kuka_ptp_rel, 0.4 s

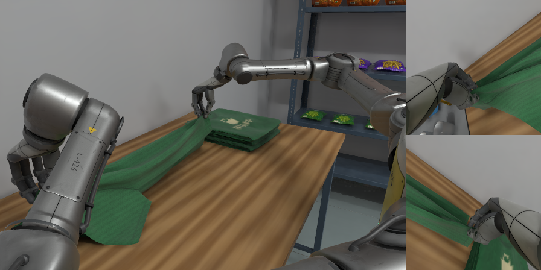R joints 83 76 -71 105 73 -66 52, 718 -345 143, 0 0 -100, 100 0 0, 2, tips 18 44 133, 25 62 135, 6 63 135, -11 58 131. L joints 68 61 -44 107 61 -87 55, 713 269 143, 0 0 -100, -100 0 0, 2, tips 18 -44 133, 24 -62 135, 6 -62 135, -11 -57 132. Torso joints 524. Base. Camera 164 565 475, 49 -80 -36, -85 -52 0

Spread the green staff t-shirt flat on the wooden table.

R: PTP_REL {A1 2.35, A2 -3.22, A3 0.70, A4 -6.61, A5 2.22, A6 -1.66, A7 -4.06}
R: GRIP(0.0)
L: PTP_REL {A1 3.72, A2 -2.26, A3 -0.34, A4 -6.52, A5 0.97, A6 -0.35, A7 -3.60}
L: GRIP(0.0)
